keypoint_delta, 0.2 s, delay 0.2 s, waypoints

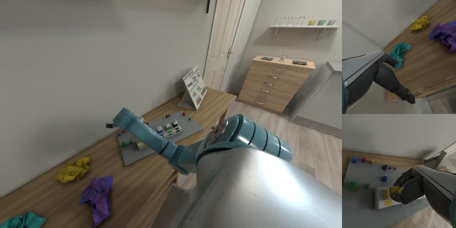R -175 481 444, 0 100 0, 16 0 99, 18, tips 15 29 124, 23 63 125, 7 63 125. L -352 455 -90, 5 100 -3, 86 -6 -50, 96, tips 15 12 123, 21 -106 124, 4 -106 125. Base. Head -60 38. Camera 1369, 0 61 79, 100 0 0

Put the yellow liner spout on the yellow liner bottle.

R500500500502500504498500496t500499500i500501500m500501500 L500500501499499499499499499 B500499500 E501500
